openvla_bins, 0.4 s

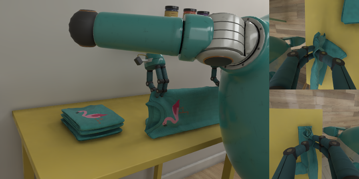R 395 -17 1012, 13 99 -3, 56 -9 -83, 0, tips 0 -10 145, 12 3 146, -12 3 146. L 83 12 805, 12 99 -3, -55 9 83, 0, tips 0 11 145, 12 -5 147, -12 -4 147. Base. Camera 1138, 7 -96 -25

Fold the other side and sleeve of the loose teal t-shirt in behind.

128 128 128 128 128 128 0 128 128 128 128 128 128 128 128 128 128 128 128 128 128 128 0 128 128 128 128 128 128 128 128 128 128 128 128
